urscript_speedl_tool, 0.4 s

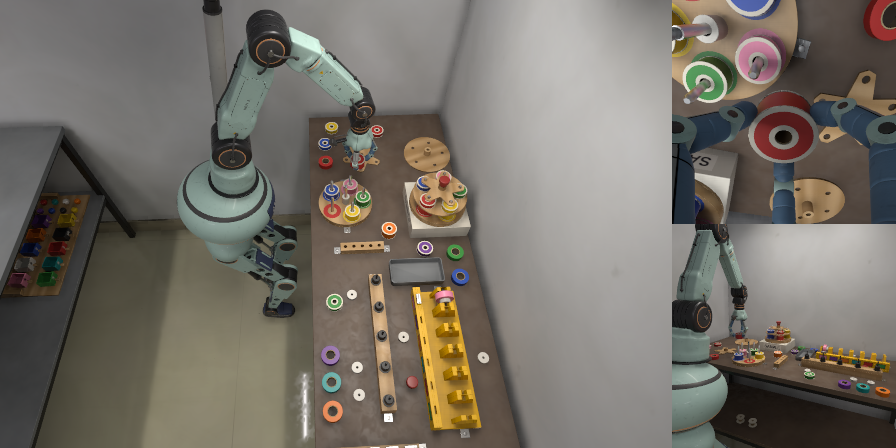R 77 1152 1007, 0 100 1, 22 -1 98, 46, tips 0 -31 146, 27 15 146, -26 15 146. Base. Camera 1290, 0 84 54, 100 0 0

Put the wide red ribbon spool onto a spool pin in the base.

speedl(in_tool([0.084, -0.215, -0.042, 0.01, 0.01, -0.02]), a=5)
rq_move(200)
set_thumb([0.000, 0.000, 0.000])
set_index([0.000, 0.000, 0.000])
set_middle([0.000, 0.000, 0.000])
set_base([0.000, 0.000, 0.000])
